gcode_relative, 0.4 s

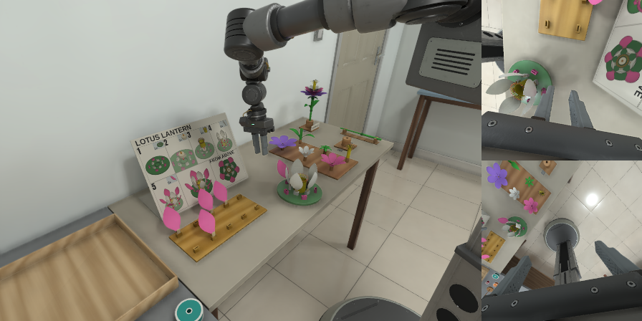R 341 -157 613, 0 0 -100, -20 -98 0, 110. L 509 334 155, -19 -7 -98, 91 37 -21, 26. Base. Camera -318 726 623, 82 -31 -49, -35 -94 0

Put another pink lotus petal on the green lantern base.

T2 G91 G1 X-15.2 Y85.8 Z1.1 A-0.1 B-0.2 C1.8 S26.4
